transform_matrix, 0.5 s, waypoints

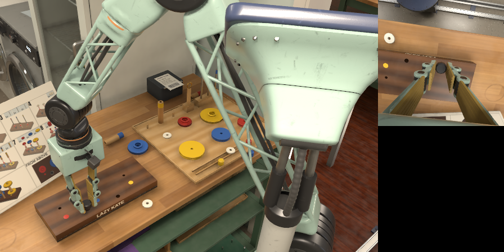R 552 299 94, -1 0 -100, -1 100 0, 28. Base. Camera -236 603 1012, 59 -52 -62, -64 -77 4
matrix: -1.000 -0.010 -0.005 0.552 -0.010 1.000 -0.002 0.299 0.005 -0.002 -1.000 0.094; gripper: 0.028
base: 0.000 0.000 0.000

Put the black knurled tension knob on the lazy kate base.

matrix: -1.000 -0.010 -0.004 0.566 -0.010 1.000 -0.002 0.306 0.004 -0.002 -1.000 0.084; gripper: 0.001
